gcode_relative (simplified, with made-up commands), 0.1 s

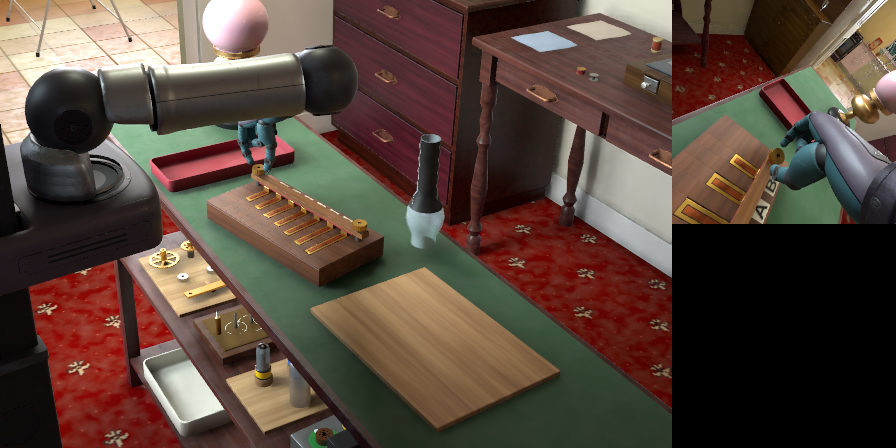R 510 290 95, 0 -2 -100, -26 97 -2, 19, tips 15 23 125, 15 69 125, 6 45 65, -10 41 57, -22 41 51. Base. Camera -312 -1161 940, 49 71 -51, 83 -56 2

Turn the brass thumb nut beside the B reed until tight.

G91 G1 X-0.5 Y0.4 Z0.1 A0.0 B0.1 C11.9 S19.4
M100 (middle) 0.0 -0.1 2.0
